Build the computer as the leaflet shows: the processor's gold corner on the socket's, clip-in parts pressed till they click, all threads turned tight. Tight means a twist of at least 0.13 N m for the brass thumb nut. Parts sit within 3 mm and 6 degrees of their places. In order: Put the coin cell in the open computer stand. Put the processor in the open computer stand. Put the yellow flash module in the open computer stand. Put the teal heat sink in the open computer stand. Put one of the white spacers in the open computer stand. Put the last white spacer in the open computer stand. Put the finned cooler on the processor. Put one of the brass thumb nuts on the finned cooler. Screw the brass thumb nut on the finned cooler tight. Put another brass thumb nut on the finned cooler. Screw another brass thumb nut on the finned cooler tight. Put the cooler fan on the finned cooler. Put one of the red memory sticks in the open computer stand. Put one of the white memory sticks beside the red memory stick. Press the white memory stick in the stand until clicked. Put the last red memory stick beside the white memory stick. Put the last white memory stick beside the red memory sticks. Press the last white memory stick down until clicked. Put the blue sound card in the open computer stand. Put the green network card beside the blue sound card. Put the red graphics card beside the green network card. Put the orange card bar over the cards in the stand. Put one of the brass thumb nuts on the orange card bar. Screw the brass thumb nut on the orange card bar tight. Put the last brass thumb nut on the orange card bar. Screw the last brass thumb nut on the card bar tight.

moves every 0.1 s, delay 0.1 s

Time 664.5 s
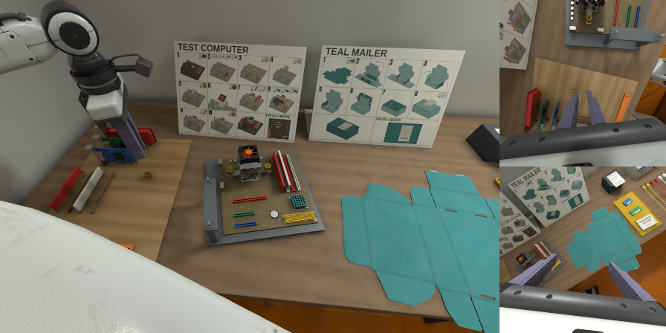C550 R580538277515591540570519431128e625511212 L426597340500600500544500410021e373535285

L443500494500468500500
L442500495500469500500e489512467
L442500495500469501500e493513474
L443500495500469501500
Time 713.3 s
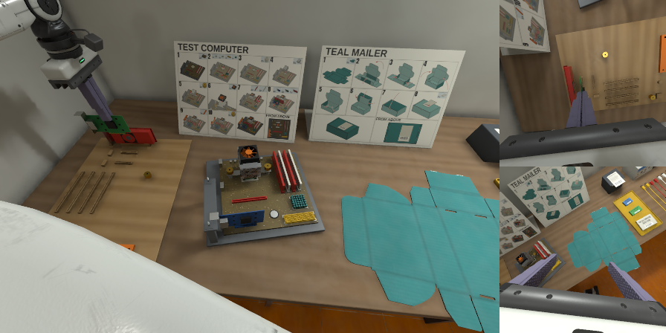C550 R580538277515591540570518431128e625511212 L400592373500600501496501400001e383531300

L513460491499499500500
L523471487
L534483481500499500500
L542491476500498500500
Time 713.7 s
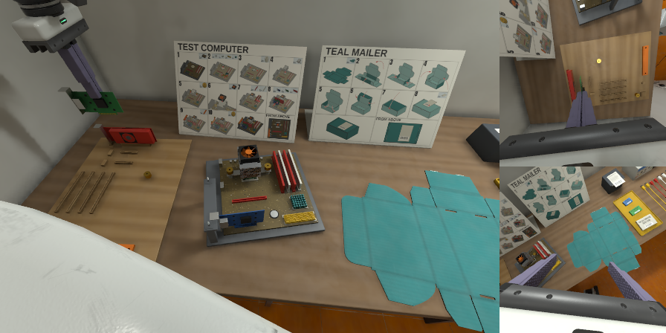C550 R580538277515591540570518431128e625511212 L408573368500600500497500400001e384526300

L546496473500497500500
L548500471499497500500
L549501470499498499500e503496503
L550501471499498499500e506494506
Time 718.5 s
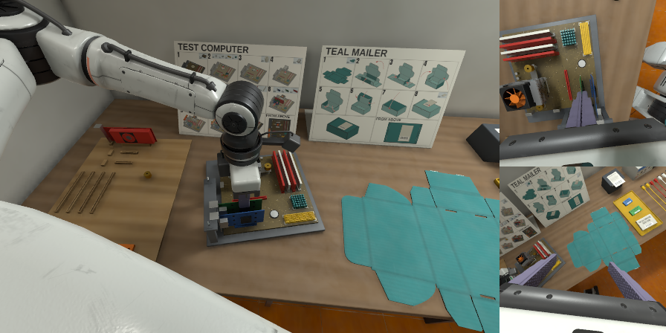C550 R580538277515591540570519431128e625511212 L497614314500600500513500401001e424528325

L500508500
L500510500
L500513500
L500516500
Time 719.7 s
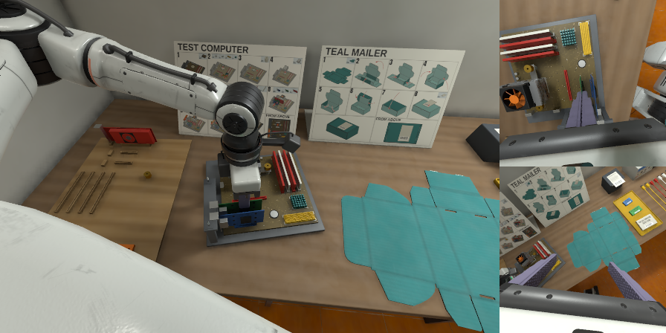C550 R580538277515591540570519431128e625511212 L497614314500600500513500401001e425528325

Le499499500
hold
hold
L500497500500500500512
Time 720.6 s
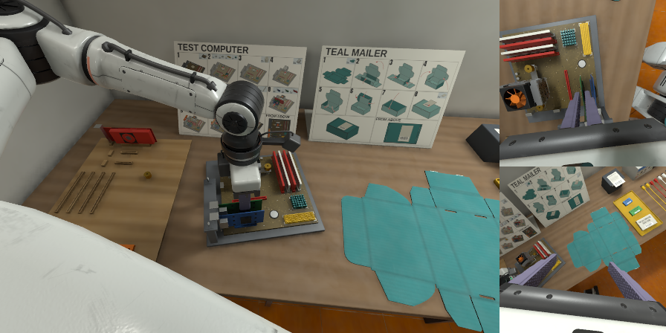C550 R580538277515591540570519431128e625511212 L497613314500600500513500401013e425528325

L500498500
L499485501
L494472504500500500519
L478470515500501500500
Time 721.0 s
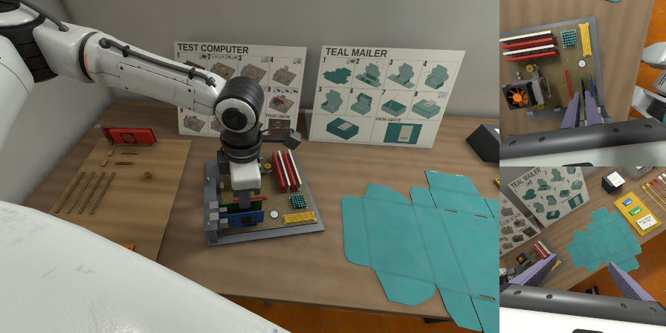C550 R580538277515591540570519431128e625511212 L496610314500600500513500401013e424526325

L462476526500502500500
L460485528500502500500
L464493524e468500484
L466496524500502501500e471500484
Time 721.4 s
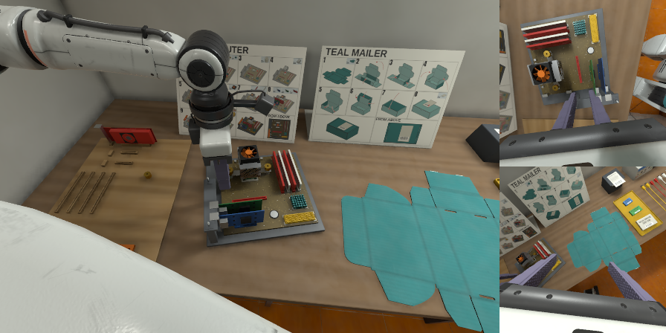C550 R580538277515591540570519431128e626511212 L484600323501600500510500401032e409524319

L463498527500502501500
L458499530500502501500
L455500532500502500500
L453500533500502500500
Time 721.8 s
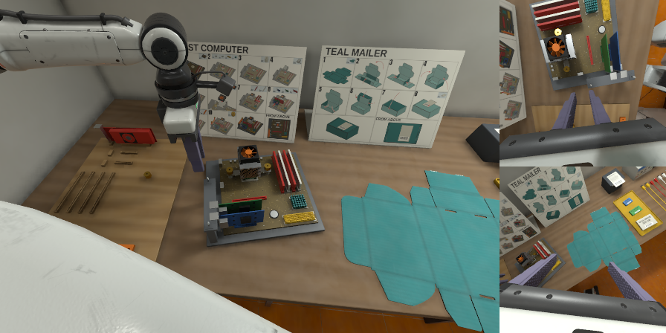C550 R580538277515591540570519431128e625511212 L465598337500600500507500400032e393527309

L453500533501502501500
L453500533501503501500
L453500534e489502489
L452500534500502501500e493499492
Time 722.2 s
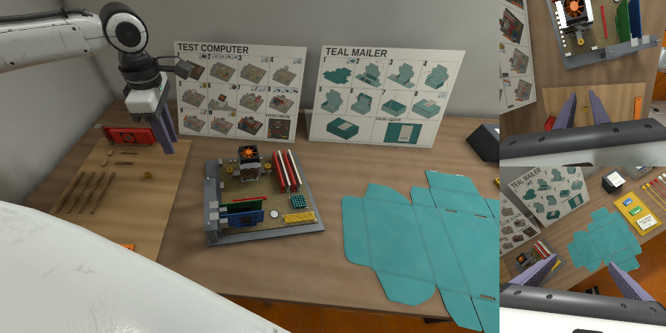C550 R580538277515591540570519431128e625511212 L444598352501600500504500400032e386530303

L453500533501503501500
L456501532501503501500
L459501530
L462502527501502500500
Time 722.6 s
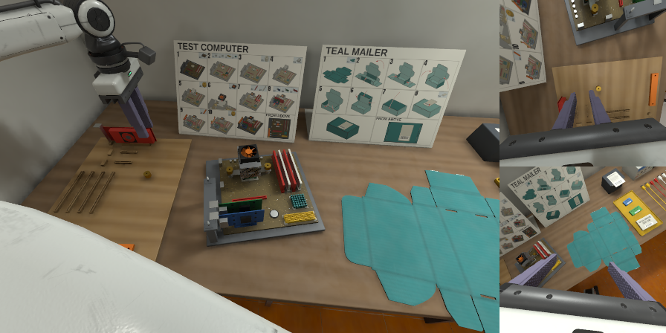C550 R580538277515591540570519431128e625511212 L425598366500600499500499400032e385530302

L465502525501502500500
L466504525501502501500
L466507526501502501500
L470514522
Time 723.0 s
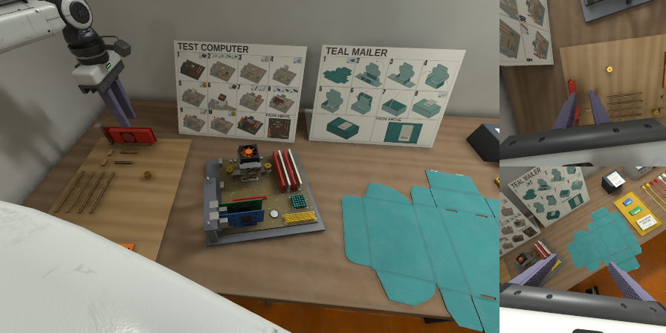C550 R580538277515591540570519431128e625511212 L409600377501600500498500400032e389530306

L476519518500501501500e513502511
L487514510
L496504504
hold
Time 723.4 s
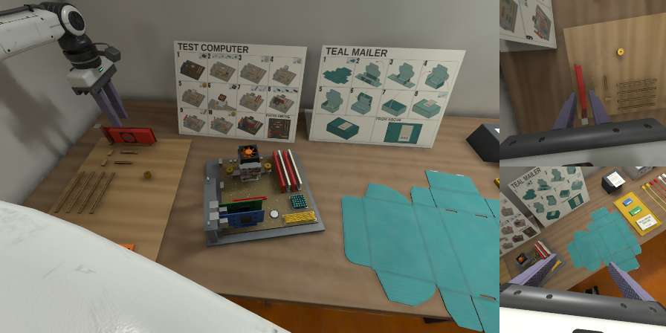C550 R580538277515591540570519431128e625511212 L400606383500600499496499400032e392531309

L501500500501500500500
hold
L500500500
L500501500
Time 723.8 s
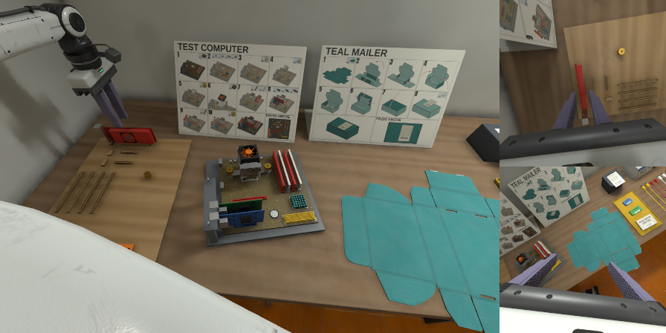C550 R580538277515591540570519431128e625511212 L400606383500600500496500400032e392531309

L500512501
L500523501
L499527501
L500523501
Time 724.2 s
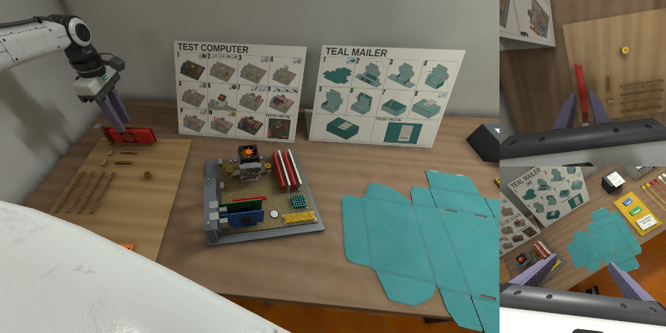C550 R580538277515591540570519431128e625511212 L400612383500600500496500400032e393533309

L500514500
hold
hold
L500499500500500500468
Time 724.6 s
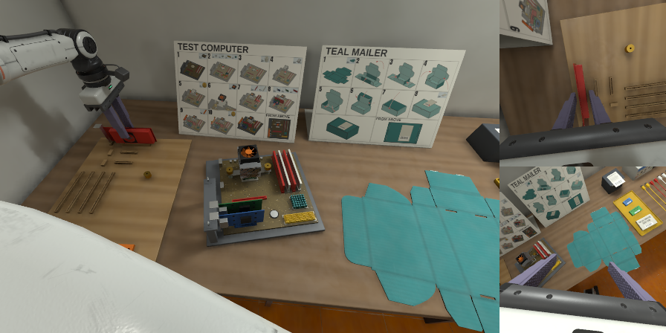C550 R580538277515591540570519431128e625511212 L400617383500600500496500400032e393535310

hold
hold
hold
hold
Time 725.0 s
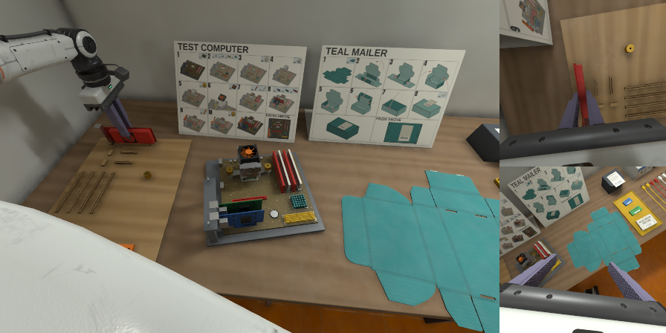C550 R580538277515591540570519431128e625511212 L400617383500600500496500400017e393535310

hold
L500498500
L500488500
L500478500
L500482500
L501492500
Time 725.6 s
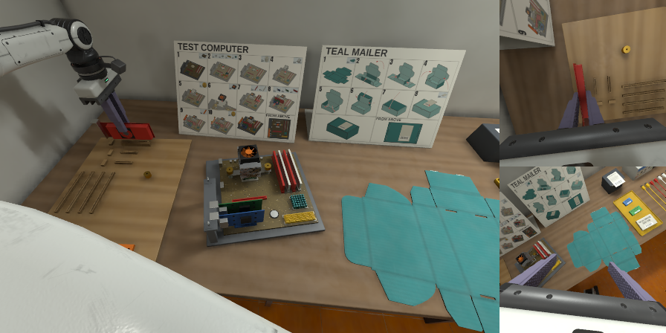C550 R580538277515591540570519431128e625511212 L400611383500600500496500400017e393534309

hold
L500500500
hold
hold
L512492500500503500500
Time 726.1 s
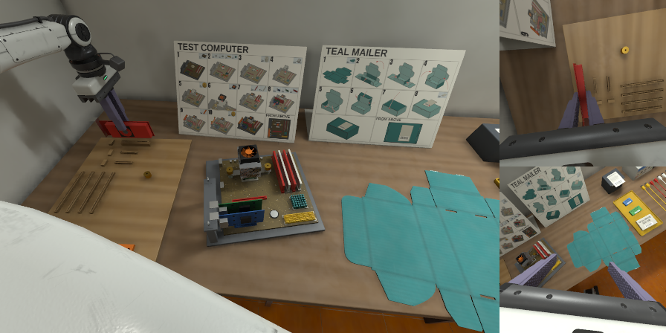C550 R580538277515591540570519431128e625511212 L400611383500600500496500400017e393533309

L526486501500507500500
L539488502500511500500e509493507
L546495502500513500500e512492508
L546500502500513500500
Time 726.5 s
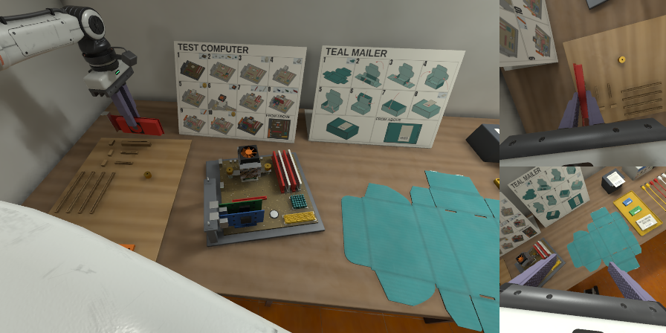C550 R580538277515591540570519431128e625511212 L415607384500600500482500402017e396531312

L543502502500512499500
L536507501500510499500
L527511501500507500500
L514508500500504500500
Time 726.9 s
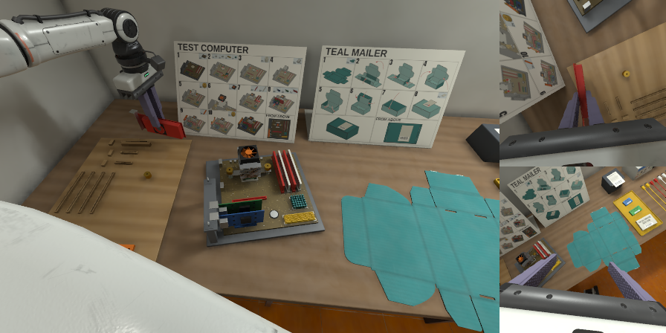C550 R580538277515591540570518431128e625511212 L431610384500600500467500406017e402532316

hold
L500499500
hold
B499500500
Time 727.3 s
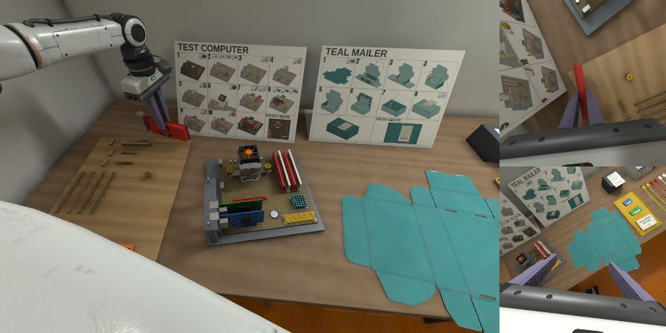C550 R580538277515591540570519431128e625511212 L432611384500600500466500406017e402532316

B491500500
B476500499
B460500498
B452500497
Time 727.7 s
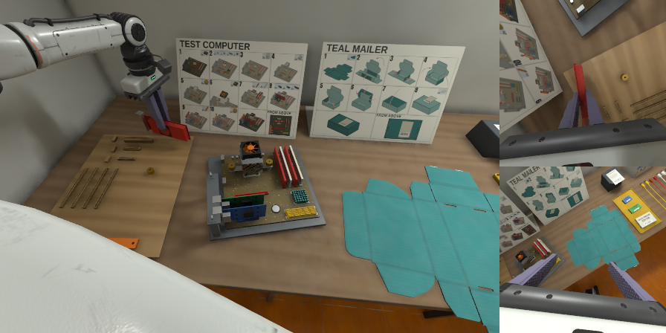C550 R580538277515591539570518431128e625511211 L432611384500600499466499406017e402532316

B452500497
B461500498
B476500499
hold
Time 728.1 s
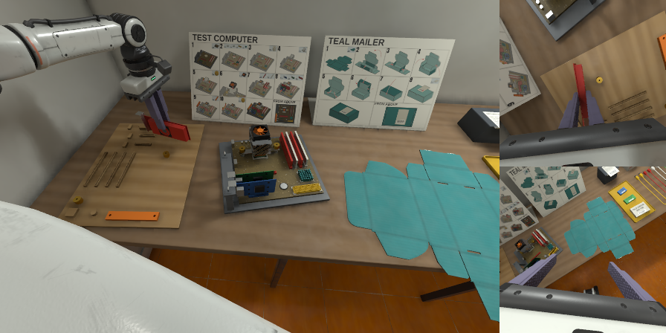C549 R580538277515591540570519431128e626511214 L432611385500600500466500406017e403532318

hold
hold
hold
hold
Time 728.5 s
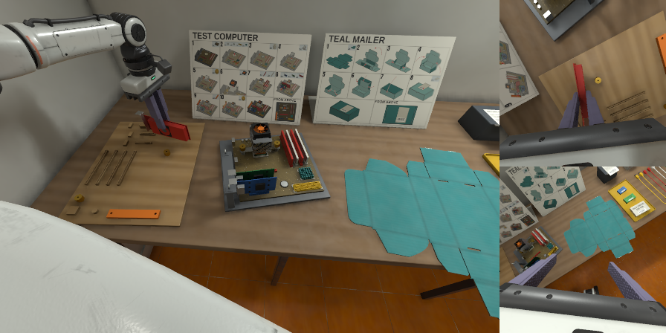C550 R580538277515591540570519431128e625511212 L432611384500600500466500406017e402532316

hold
hold
L500484500
L500467500
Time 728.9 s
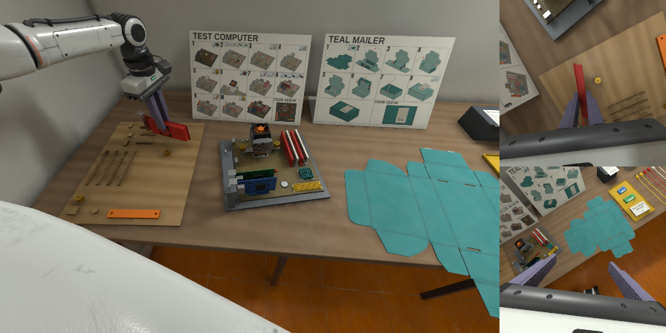C550 R580538277515591539570518431128e625511212 L432609384500600500466500406017e402531316

L500453499
L501448498
L506449497500499500500
L513456494500498500500e505481500
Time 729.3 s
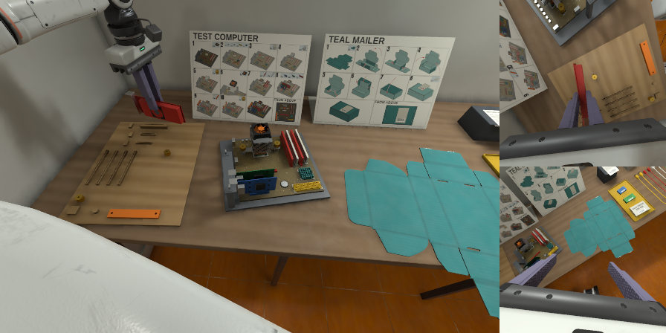C550 R580538277515591540570518431128e625511212 L433587384500600500467501406017e402525315

L523468490499496500500
L532478485499494500500
L541489481500493500500
L548495478500492500500
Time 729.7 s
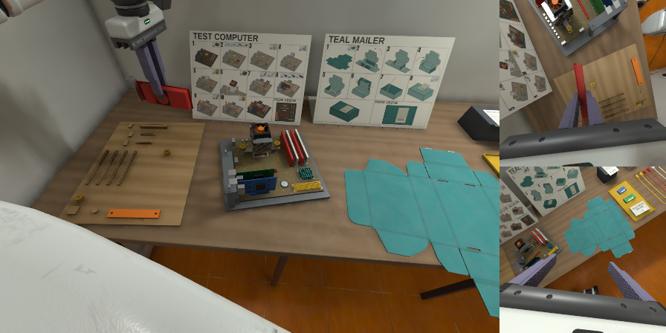C550 R580538277515591539570518431128e625511212 L444577379500600500473500404017e404520315

L551499476499491500500e513493505
L552500476499491499500e517492507
L552500476500491499500e519494508
L552499476500491499500e521495508
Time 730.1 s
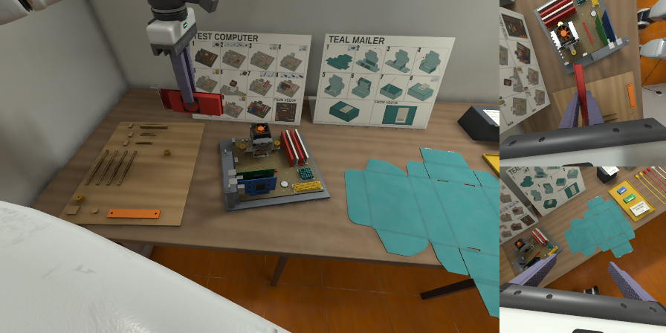C550 R580538277515591540570518431128e625511212 L468577367500600500488500401017e412517319

L552499476500491500500e525494508
L551500475499491500500e529493508
L551500476500491500500e533493508
L550500477500491499500e534494507
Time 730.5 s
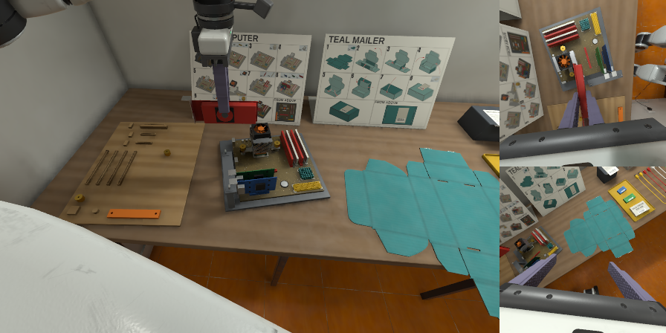C550 R580538277515591539570518431128e625511212 L491577356499600500501500400017e424514322

L546505479500492499500e531497505
L539511482500493499500e527500504
L529519486500495499500
L519525491499496499500
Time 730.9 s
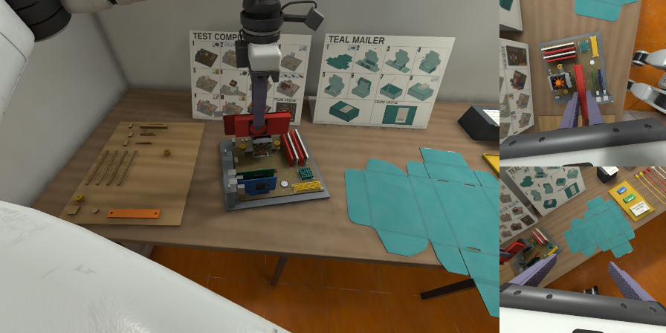C550 R580538277515591540570518431128e625511212 L507580349500600500511501401017e435514324

L510532495
L505537498500499500500
L502541499
L500541500e502516503
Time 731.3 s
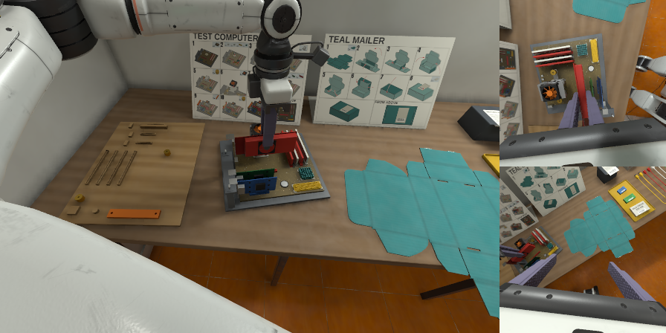C550 R580538277515591540570519431128e625511212 L511595347500600500514500401017e439520326

L499536500
L500528500
L500515500
L500504500
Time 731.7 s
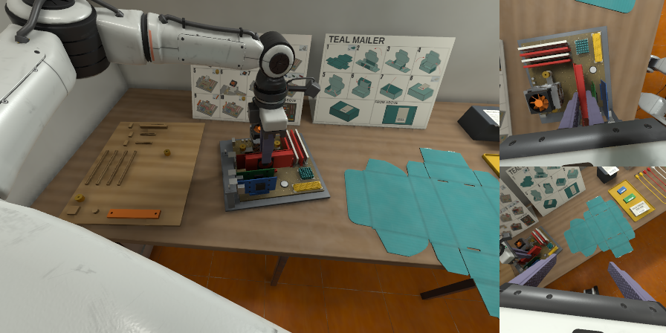C550 R580538277515591540570519431128e625511212 L511610347500600500514500401017e440526327

hold
hold
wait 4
L499501501500500499500
L498503501501500498500
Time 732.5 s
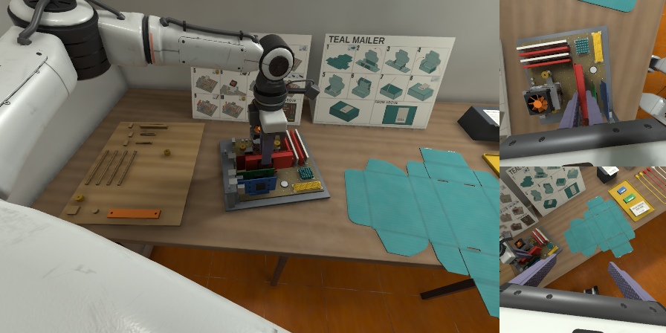C550 R580538277515591540570519431128e625511212 L511610347500600500514500401017e440527327

L497504500501501497500
L497504500500500497500
L498505500500500498500
L499506500
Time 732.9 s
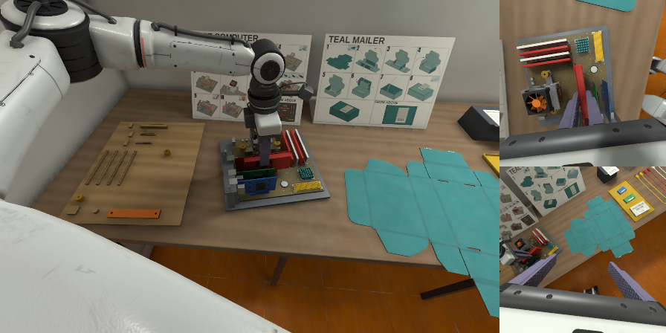C550 R580538277515591540570519431128e625511212 L510612347504600501514500401017e437528327

L498504500
L496501500
hold
hold
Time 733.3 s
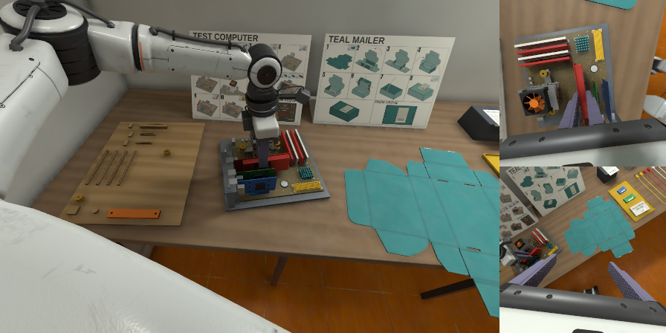C550 R580538277515591540570519431128e625511212 L509613347505600501513500401017e435529327

L499501500500500502500
L499502500500500503500
L500502500500500503500
L501502501500500503500
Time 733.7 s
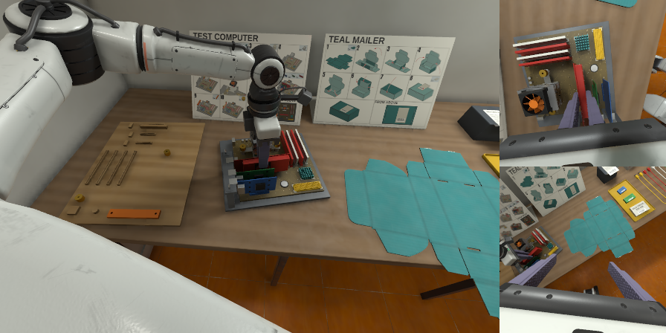C550 R580538277515591540570519431128e625511212 L509614347502600501513500401017e437529327

L501503501
L501502501
L501502501500500500500
hold
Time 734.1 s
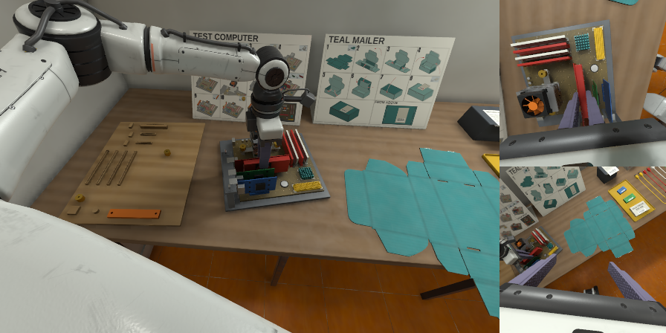C550 R580538277515591540570519431128e625511212 L510615347500600500514500401017e439530327

hold
L500505500
L500507500
L500510500
L500513500
L500516500
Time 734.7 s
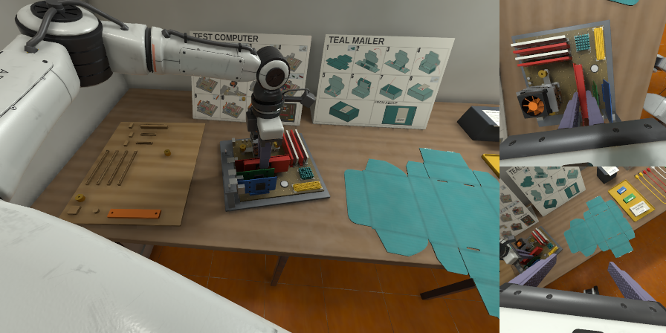C549 R580538277515591540570519431128e625511212 L510615348500600500514500401017e440530328

L500518500
L500519500
L500518501
L500513501
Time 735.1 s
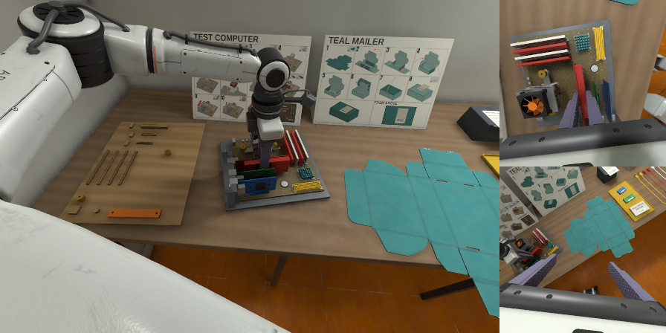C549 R580538277515590540570519431128e626511213 L510615348500600500514500401017e440530328

L500507501e500500500
L501502501e501497500
L501498501e501497500
L501497501e501498500
